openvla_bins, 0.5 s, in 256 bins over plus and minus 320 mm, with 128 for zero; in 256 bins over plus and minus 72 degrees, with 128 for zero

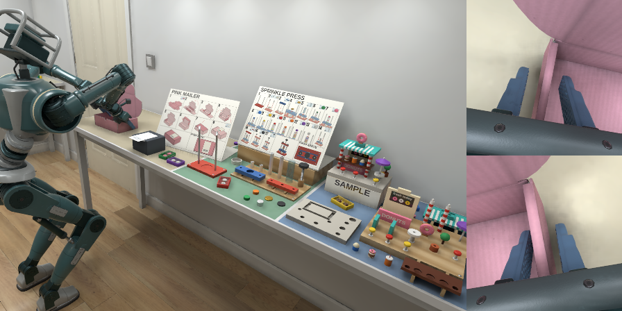R -591 -168 1792, 31 54 78, 81 28 -51, 28. L -762 -256 1886, 27 60 75, 82 27 -51, 38. Base. Camera 600, 7 -92 -39

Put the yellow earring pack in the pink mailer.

141 103 97 111 136 145 106 108 108 82 92 98 134 161 128 128 128
